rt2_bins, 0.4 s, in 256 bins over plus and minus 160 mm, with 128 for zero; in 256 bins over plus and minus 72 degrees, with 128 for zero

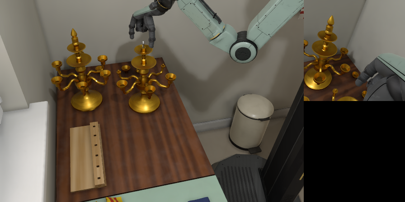R 651 -123 369, 10 20 -98, 76 -64 -6, 63, tips 19 0 149, 19 112 150, 8 53 83, -13 48 75. Base. Camera 553 948 1009, 4 -74 -68, -100 -5 0

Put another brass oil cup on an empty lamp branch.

0 142 140 163 127 127 134 114 128 128 128 128 128 128 128 128 131 128 128 130 128 128 128
